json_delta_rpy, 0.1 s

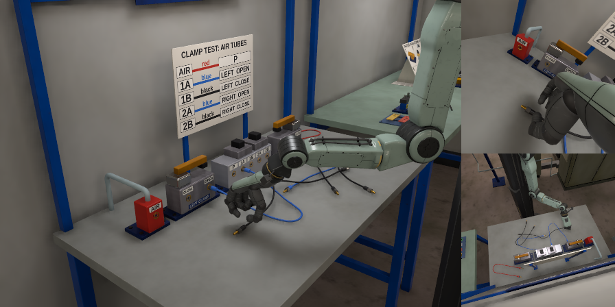R 575 35 40, 8 12 -99, 82 -57 0, 11, tips 22 35 129, 23 78 130, 8 52 89, -13 48 80. Base. Camera 509 1103 689, 9 -92 -38, -100 -8 -2

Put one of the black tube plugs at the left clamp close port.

{"arm": {"position": {"x": -0.6, "y": 0.3, "z": -3.4}, "rotation": {"roll": 0.0, "pitch": 0.1, "yaw": 1.2}, "grip": 0.10}}
